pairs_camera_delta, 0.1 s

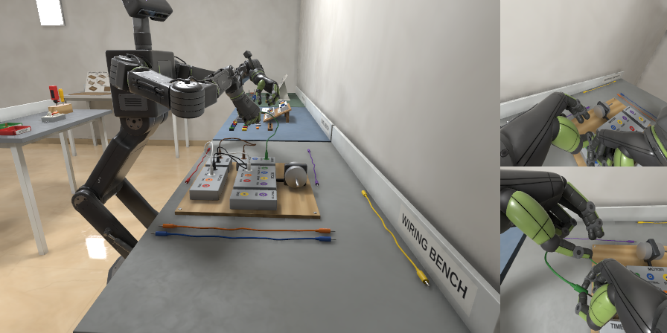R -9 -181 1246, -14 53 83, 89 43 -13, 1, tips 18 35 106, 19 55 108, 7 45 63, -10 43 56, -22 42 51. L 58 -255 1202, -22 89 -39, -93 -7 36, 23, tips 15 -28 124, 24 -65 125, 6 -66 125, -10 -40 66, -22 -39 59. Base. Camera 407, 0 -94 -33

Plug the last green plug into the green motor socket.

R: position x=+29 y=+6 z=-16 rotation rx=+6.0 ry=-5.0 rz=-2.2 grip=-1 thumb thumb_x=+1 thumb_y=+8 thumb_z=-5 index index_x=+2 index_y=-9 index_z=-5 middle middle_x=+0 middle_y=-1 middle_z=+1 ring ring_x=+0 ring_y=+0 ring_z=+0 little little_x=+0 little_y=+0 little_z=+0 | L: position x=-11 y=+30 z=+2 rotation rx=+0.0 ry=-0.2 rz=+0.5 grip=+1 thumb thumb_x=+0 thumb_y=+0 thumb_z=+0 index index_x=+0 index_y=+0 index_z=+0 middle middle_x=+0 middle_y=-1 middle_z=+0 ring ring_x=+0 ring_y=+0 ring_z=+0 little little_x=+0 little_y=+0 little_z=+0 | base forward=+0 left=+0 turn_left=+0.0
